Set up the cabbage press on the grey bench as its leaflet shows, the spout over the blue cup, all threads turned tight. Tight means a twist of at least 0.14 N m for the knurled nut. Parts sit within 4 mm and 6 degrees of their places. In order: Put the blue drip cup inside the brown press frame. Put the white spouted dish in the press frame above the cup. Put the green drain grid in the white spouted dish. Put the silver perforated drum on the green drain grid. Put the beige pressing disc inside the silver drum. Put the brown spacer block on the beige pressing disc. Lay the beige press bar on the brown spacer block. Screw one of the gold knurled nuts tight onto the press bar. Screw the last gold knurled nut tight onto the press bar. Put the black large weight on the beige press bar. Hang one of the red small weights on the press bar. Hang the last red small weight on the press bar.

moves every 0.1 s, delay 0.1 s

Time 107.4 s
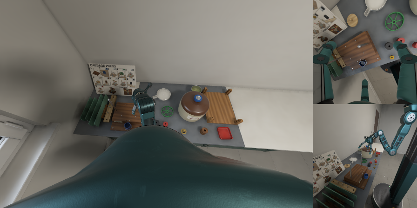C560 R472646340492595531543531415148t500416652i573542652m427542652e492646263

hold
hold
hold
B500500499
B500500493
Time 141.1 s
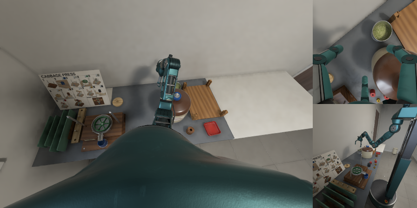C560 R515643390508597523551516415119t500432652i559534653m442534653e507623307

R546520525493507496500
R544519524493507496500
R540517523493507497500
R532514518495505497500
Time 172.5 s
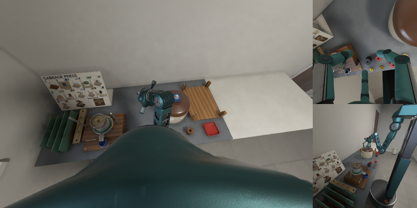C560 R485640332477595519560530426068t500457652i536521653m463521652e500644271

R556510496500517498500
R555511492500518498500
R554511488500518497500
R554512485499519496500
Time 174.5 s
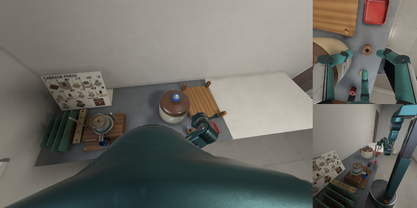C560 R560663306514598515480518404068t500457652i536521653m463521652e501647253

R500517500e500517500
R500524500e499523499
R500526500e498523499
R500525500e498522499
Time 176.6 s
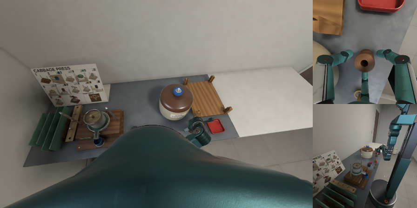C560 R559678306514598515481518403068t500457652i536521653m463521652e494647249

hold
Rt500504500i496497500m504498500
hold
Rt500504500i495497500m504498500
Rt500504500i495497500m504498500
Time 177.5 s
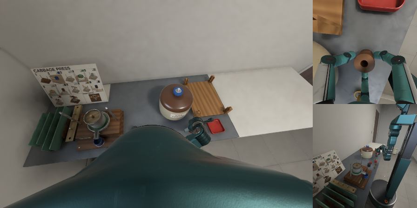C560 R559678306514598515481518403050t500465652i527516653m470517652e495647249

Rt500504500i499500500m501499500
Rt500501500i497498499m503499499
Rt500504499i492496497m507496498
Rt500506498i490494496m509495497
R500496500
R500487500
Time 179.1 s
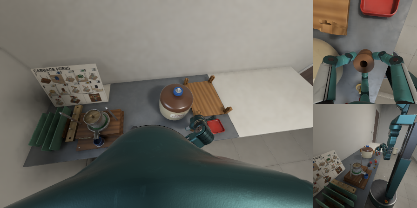C560 R559670306514598515481518403046t500468652i525515652m472516652e498647251

R500482500e499483500
R500475500e500477500
R500472499e501477501
R500474500e501477501
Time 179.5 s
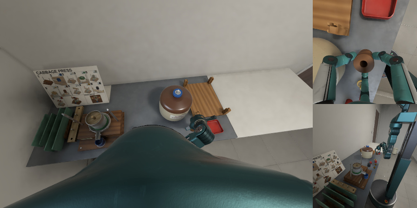C560 R559669306514598515481518403046t500468652i525515652m472516652e498646251

R500476500e500478500
R500481500e498478499
R500487500e497481498
hold
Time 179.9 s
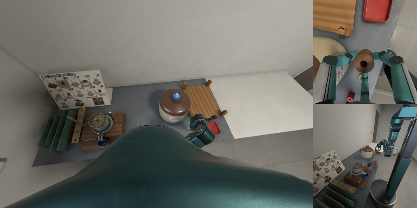C560 R559669306514598515481518403046t500468652i525515652m472516652e498646251

hold
hold
hold
hold
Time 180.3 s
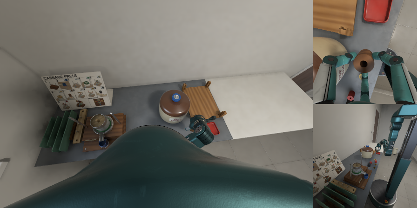C560 R559670306514598515481518403046t500468652i525515652m472516652e497647251

R500488500
R498475501
R492463506500497500500
R483458512500493500500
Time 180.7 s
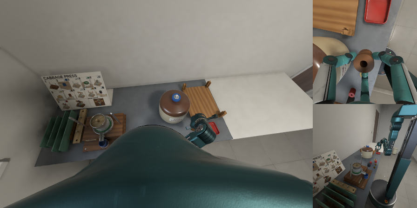C560 R558662307514598516482518403046t500468652i525515652m472516652e501647253

R473459520500490500500
R465465526500487500500
R460472529500485501500
R457477531500484501500
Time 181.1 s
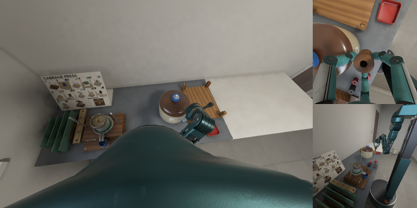C560 R545647317511598518499518402046t500468652i525515652m472516652e508645261

R456481532500483501500
R455484533500482501500
R454486533500483501500
R454487533500483501500
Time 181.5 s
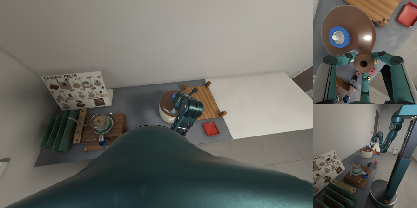C560 R527640330507598519522517404046t500468652i525515652m472516652e509643272

R454487533500482501500
R454488533500482500500
R452488530500483500500
R451489527501483501500
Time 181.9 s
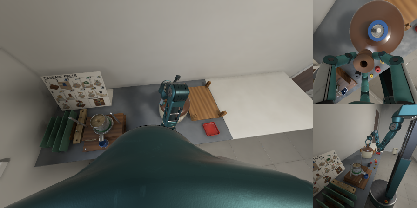C560 R507635343502598520545517412046t500468652i525515652m472516652e505639285

R449490520501483501500
R446491513500482501500
R444492505500483501500
R443494500500484501500
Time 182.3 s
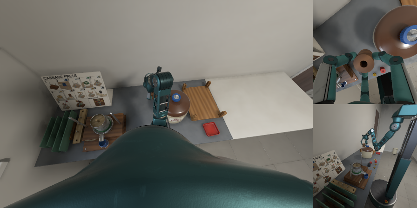C560 R485631349497598519565517426046t500468652i525515652m472516652e497635293

R444496493501485500500
R444497488500485500500
R446498484500486501500
R447498482500486501500
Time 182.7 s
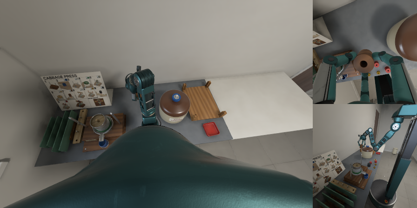C560 R462630345493598519579517441046t500468652i525515652m472516652e486634293

R447499479500487501500
R448500477500488501500
R448500476500488500500
R448500476500488500500
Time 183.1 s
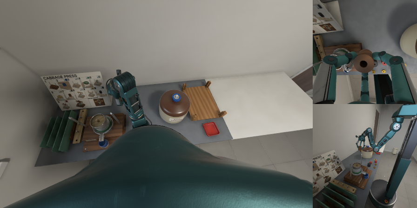C560 R440630336490598517589517457046t500468652i525515652m472516652e475634290

R448500477500488501500i492496498m508495497
R448501477500488501500
R449501476500488500500
R449501476500487500500
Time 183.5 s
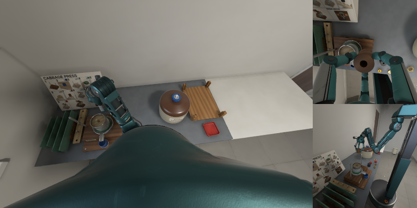C560 R421630328487598516594517470046t500468652i525515653m472516652e467633287

R450502477500488501500
R455504479499489501500
R466507484499492501500
R479508491500495501500
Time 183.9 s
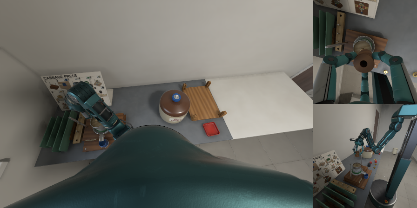C560 R400632318485598512598516487046t500468652i525515653m472516652e457631282

R491506496
hold
hold
hold
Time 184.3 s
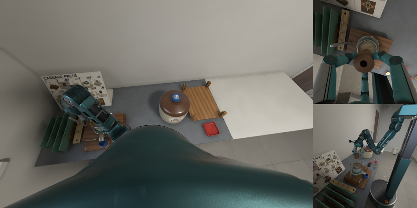C560 R398634317485598512598517489046t500468652i525515653m472516652e456631281

R500501500
R500505500e500505500
R500513500e499513501
R501521500e500521501
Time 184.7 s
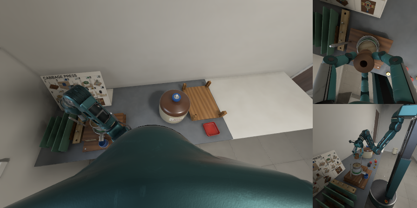C560 R398634317484598512598517489046t500468652i525515653m472516652e456631281

R501526500e501524499
R500527500e502524499
R500525500e501523499
R500521500e499521500
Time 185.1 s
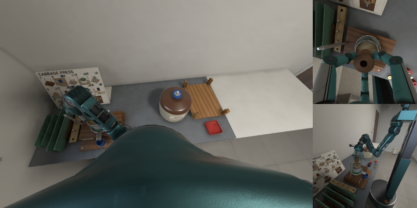C560 R398635317484598512598517489046t500468652i525515653m472516652e457631280

R500516500e497519503
Re497511503
hold
hold
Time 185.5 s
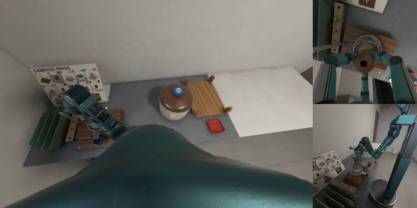C560 R398633317484598512598517489046t500468652i525515653m472516652e456631281

hold
hold
hold
R501502500
R502504500499500500500
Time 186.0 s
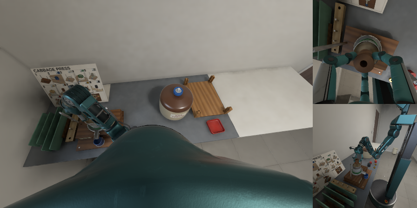C560 R398634317484598512598517489046t500468652i525515653m472516652e456631281

R502505500
R501505500
R500506500
R500506500
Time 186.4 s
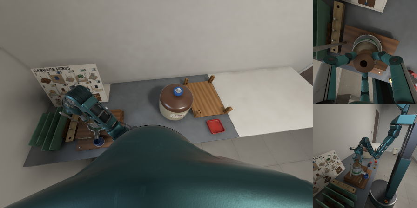C560 R398636317484598512598517489046t500468652i525515653m472516652e457632280

R500505500
R500505500
R500505500
R500505500
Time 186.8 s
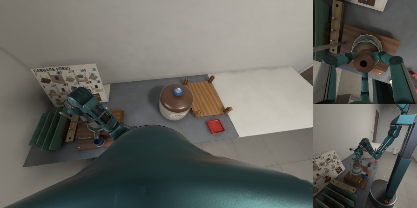C560 R398638317484598511598517488046t500468652i525515653m472516652e459633279

R500505500
R500505499
R500505499
R500505500t500506498i491496497
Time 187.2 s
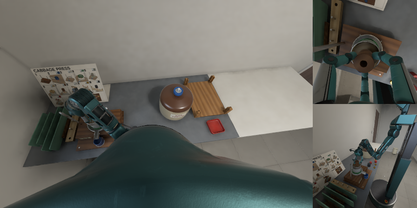C560 R398640317484598512598517489046t500468652i525515653m472516652e460634278

R500505500
R500505500
R500506500
R500505500
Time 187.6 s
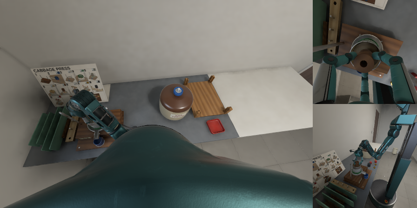C560 R398643317484598512598517489045t500468652i525515653m472516652e461635277

R501503500
hold
Ri492496497
hold
Rt500505499i494497498m506497499
Rt500502500i498499500m502499500
Rt500499500i501500500m499500500
Rt500499500i501501500
Rt500498500i502501500m498501500
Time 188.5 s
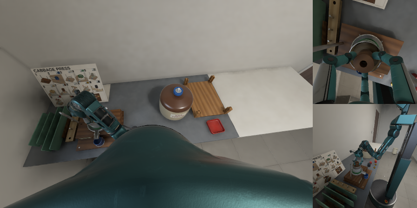C560 R398643317484598512598517489048t500466652i526515653m471517652e461635277

R500501500t500498500i502501500m498501500
Rt500494500i506503500m495503500
Rt500495500i507504500m496502500
Rt500498500
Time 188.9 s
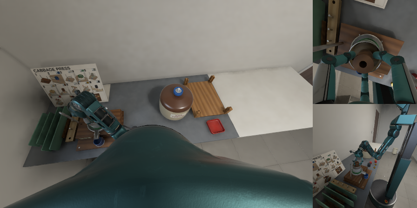C560 R398644317484598511598517489056t500462652i530517653m468518652e461635277

hold
hold
hold
R500491500
R500482500t500499500
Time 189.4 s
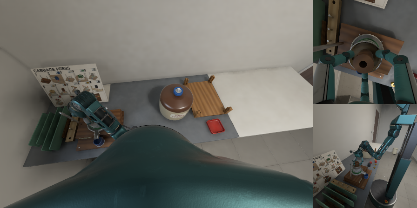C560 R398644317485598511598517489061t500461652i534520653m466519652e461635277

R500478500
R500482500
R500489500
hold
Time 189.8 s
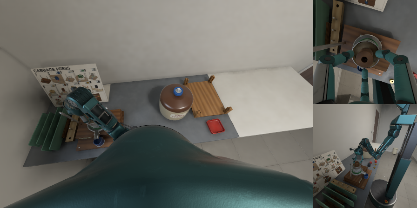C560 R398636317484598512598517489062t500460652i534520653m466519652e457632280

hold
hold
R500499500
R500494500e499494501
R500488500e500487501
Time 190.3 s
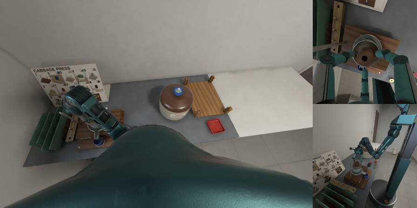C560 R398635317484598511598517489062t500460652i534520653m466519652e457632281

R500481500e500481500
R500477500e499477501
R500473500e497475503
R500475500e498477502
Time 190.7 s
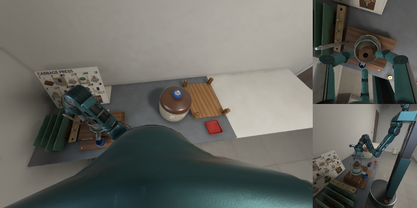C560 R398634317485598511598517489062t500460652i534520653m466519652e456631281

R500478500e499478501
R500479500e500479500
R500480500e500479500
R500479500e500479500
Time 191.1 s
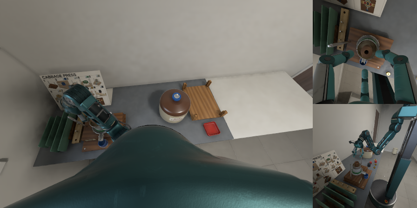C560 R398634317484598512598517489062t500460652i534520653m466519652e456631281

R500479500e500478500
R500478500e500478500
R500479500e500478500
R501478500e500478501
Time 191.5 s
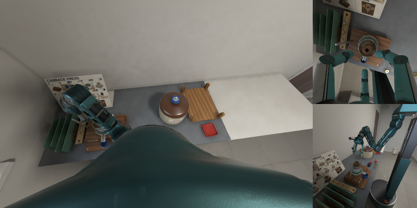C560 R398634317484598512598517489062t500460652i534520653m466519652e456631281

R501480500e500479500
R500479500e500479500
R500480500e500479500
R500480500e500479500
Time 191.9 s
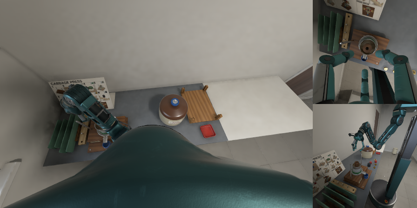C560 R398634317484598512598517489062t500460652i534520653m466519652e456631281

R500485500e503481498
R500491500e503487498
hold
hold
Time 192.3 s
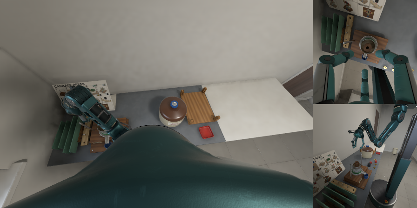C560 R398636317484598512598517489062t500460652i534520653m466519652e457632280

hold
hold
hold
B497500500
B488500500
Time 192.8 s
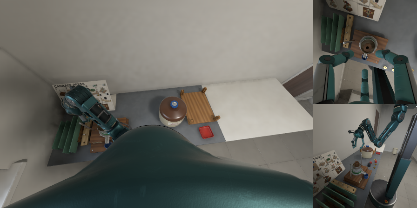C560 R398635317484598511598517489062t500460652i534520653m466519652e457632280

B479500500
B477500500
hold
B496500497
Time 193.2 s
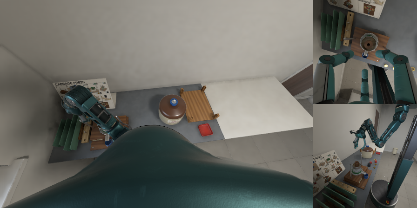C560 R398635317484598512598517489062t500460652i534520653m466519652e457632281

B501500490
B500500482
B501500474
B500500468
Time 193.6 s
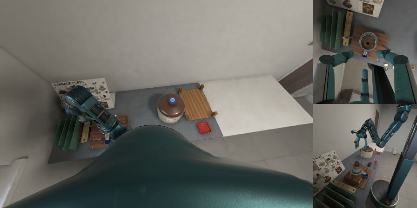C560 R398636316485598511598517488062t500460652i534520653m466519652e458632279

R502497495 B500500461
B499500454
B500500448
B500500442
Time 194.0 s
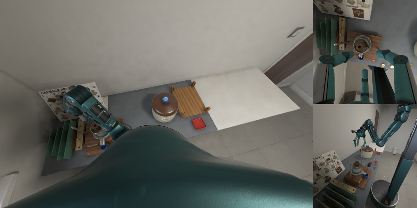C560 R398635317484598512598517489062t500460652i534520653m466519652e458632282

R500501503 B501500437
B500500432
B500500427
B500500423
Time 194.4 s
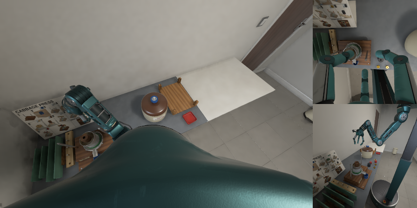C560 R398635317484598511598517488062t500460652i534520653m466519652e459632281

B500500419
R500500501 B500500417
B500500413
B500500413
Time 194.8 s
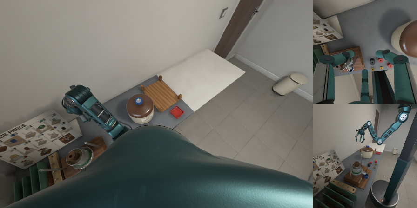C560 R398635317484598511598517489062t500460652i534520653m466519652e459632282

R501500500 B500500411
B500500411
B500500410
B500500411
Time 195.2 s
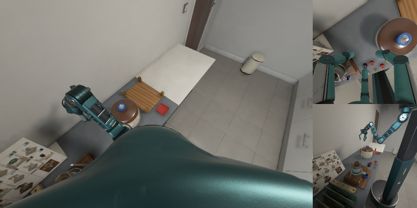C560 R398635317484598511598517489062t500460652i534520653m466519652e459632282

B500500413
B500500415
B500500417
B500500421
